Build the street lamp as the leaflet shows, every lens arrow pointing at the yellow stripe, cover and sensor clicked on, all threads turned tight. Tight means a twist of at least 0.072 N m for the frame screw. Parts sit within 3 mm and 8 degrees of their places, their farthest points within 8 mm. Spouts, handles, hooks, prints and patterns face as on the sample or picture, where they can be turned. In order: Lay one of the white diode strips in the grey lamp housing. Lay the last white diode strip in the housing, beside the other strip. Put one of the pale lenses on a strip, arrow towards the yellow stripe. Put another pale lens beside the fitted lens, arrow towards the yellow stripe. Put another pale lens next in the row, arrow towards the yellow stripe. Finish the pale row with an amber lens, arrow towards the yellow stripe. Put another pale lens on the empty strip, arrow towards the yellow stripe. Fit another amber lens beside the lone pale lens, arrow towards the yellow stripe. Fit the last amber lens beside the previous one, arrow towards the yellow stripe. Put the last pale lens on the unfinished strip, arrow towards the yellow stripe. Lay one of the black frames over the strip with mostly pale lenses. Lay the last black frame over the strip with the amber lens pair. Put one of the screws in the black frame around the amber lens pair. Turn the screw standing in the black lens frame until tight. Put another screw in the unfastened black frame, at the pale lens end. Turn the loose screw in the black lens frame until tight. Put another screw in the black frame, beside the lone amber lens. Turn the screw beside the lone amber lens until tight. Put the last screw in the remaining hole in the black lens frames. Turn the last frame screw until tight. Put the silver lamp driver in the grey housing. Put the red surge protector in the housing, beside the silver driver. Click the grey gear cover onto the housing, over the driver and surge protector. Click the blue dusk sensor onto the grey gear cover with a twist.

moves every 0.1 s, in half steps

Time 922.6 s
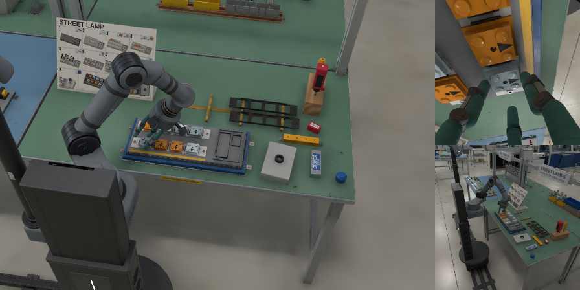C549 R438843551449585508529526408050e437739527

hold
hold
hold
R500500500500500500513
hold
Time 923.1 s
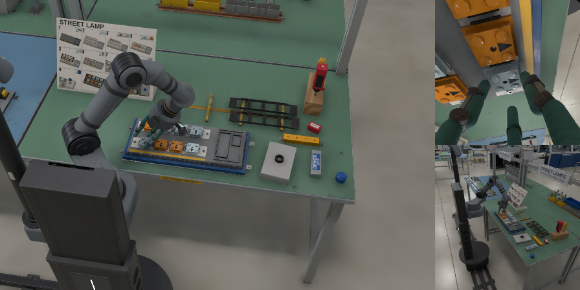C549 R438843551449585508529526408052e437739527

hold
hold
hold
hold
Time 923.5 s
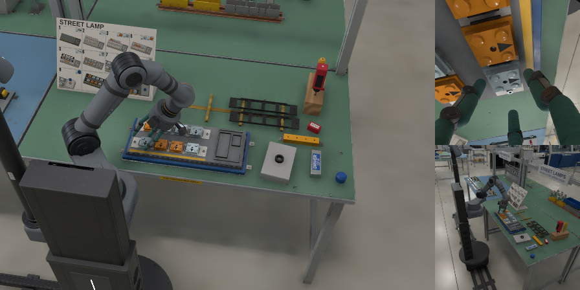C549 R438843551449585508529526408064e437739527

R500488500
R500466500
R500448500
R500444500
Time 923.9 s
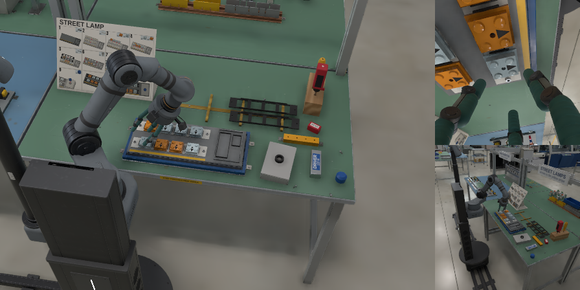C549 R438836551449586508529526408064e434736526

R500456500
R500480500
hold
hold
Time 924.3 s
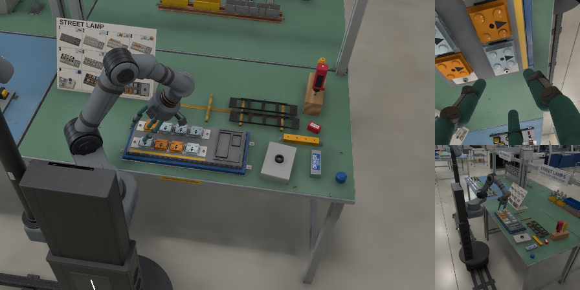C549 R438830551449586508529526408064e432733525

R500500500
B500497500
B500489500
B500477500
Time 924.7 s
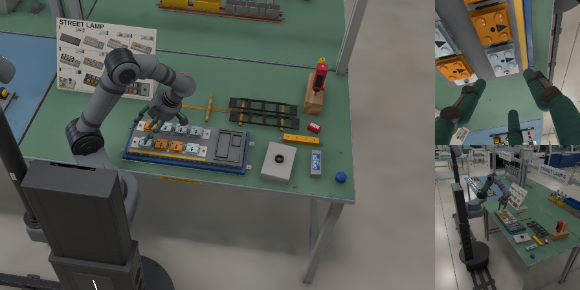C549 R441830551449586508530526408064e434733525

B500465500
B500454500
B500446501
B500440501
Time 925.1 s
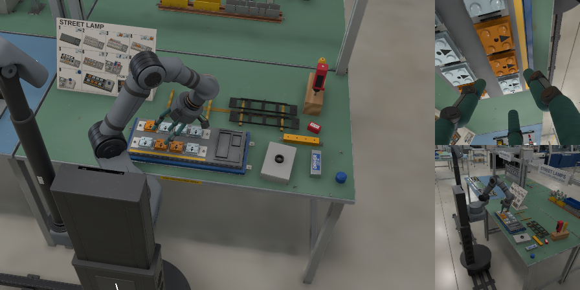C549 R462830548449586508530526408064e452733522

B500437501
B500435500
B500437500
B500440500
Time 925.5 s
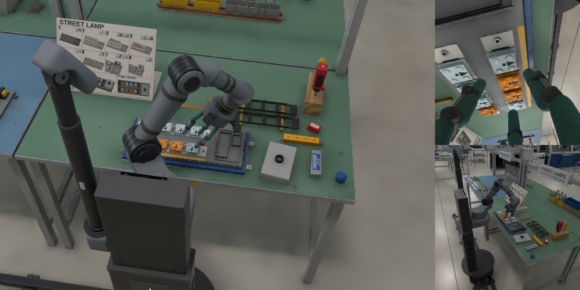C549 R490830544448585508530526408064e480733518

B500446501
B500454501
B500464500
B500475500
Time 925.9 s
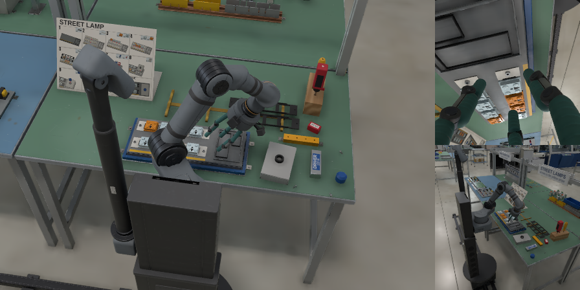C549 R508830541448585508530526408064e501733515

B500487500
hold
hold
hold
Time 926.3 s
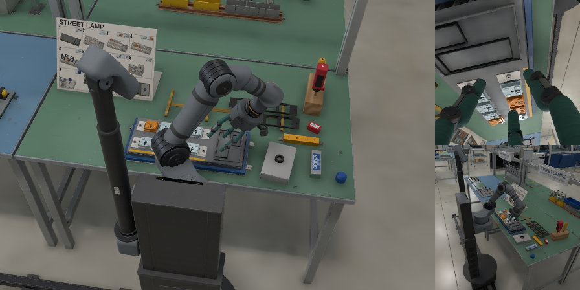C549 R509830541449585508530526408064e504733515

hold
hold
hold
hold
R503480501502498499500
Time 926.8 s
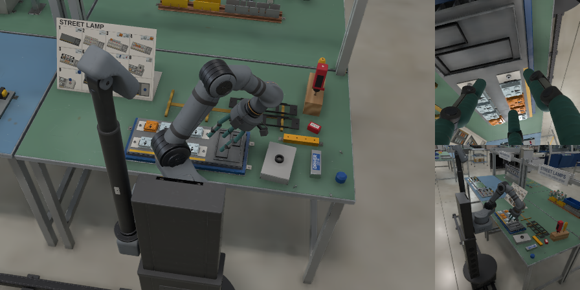C549 R510830541449585508530526408064e504733515

R509462510503494497531
R529468533511476488500
R550484560521456481500
R563496575524446476500
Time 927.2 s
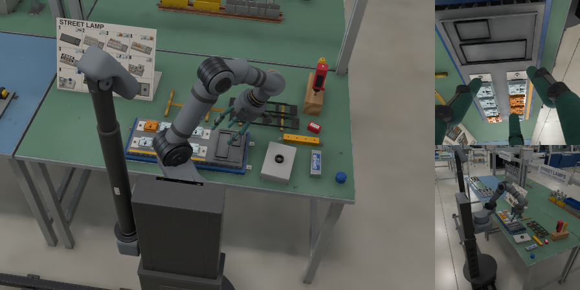C549 R516824548455589506548530418079e503732517

R567502575523442474500
R567502575521440475500
R568502577520440475500
R570502579518440476500
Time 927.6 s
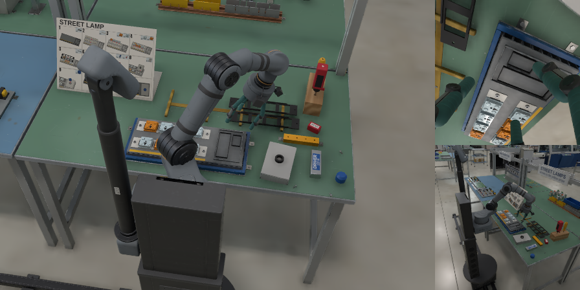C549 R530824565469595503583528452095e508737527

R570502577516438476500
R570502577513438475500
R568502577511438476500
R568506577509438476500
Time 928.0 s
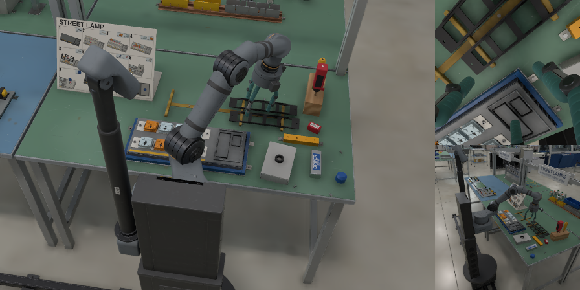C549 R545824581485599501599515498095e515743538

R567512574506440477500
R554528559503452482500
R538544541502466487500
R522556523501480491500
